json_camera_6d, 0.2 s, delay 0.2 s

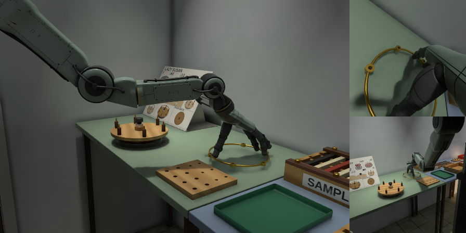R 209 126 1018, -5 98 17, 93 -2 37, 115, tips 24 -20 145, 29 151 135, 6 183 122, -18 146 138. Base. Camera 380, 1 -97 -23
{"arm": {"position": [0.209, 0.126, 1.018], "rotation": [-0.370, -0.177, 0.912, 0.928, -0.022, 0.372], "gripper": 0.115, "thumb": [0.024, -0.020, 0.145], "index": [0.029, 0.151, 0.135], "middle": [0.006, 0.183, 0.122], "ring": [-0.018, 0.146, 0.138]}, "base": [0.000, 0.000, 0.000]}

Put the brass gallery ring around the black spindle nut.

{"arm": {"position": [0.209, 0.114, 1.016], "rotation": [-0.370, -0.177, 0.912, 0.928, -0.022, 0.372], "gripper": 0.115, "thumb": [0.025, -0.035, 0.138], "index": [0.030, 0.158, 0.130], "middle": [0.006, 0.183, 0.122], "ring": [-0.020, 0.155, 0.133]}, "base": [0.000, 0.000, 0.000]}
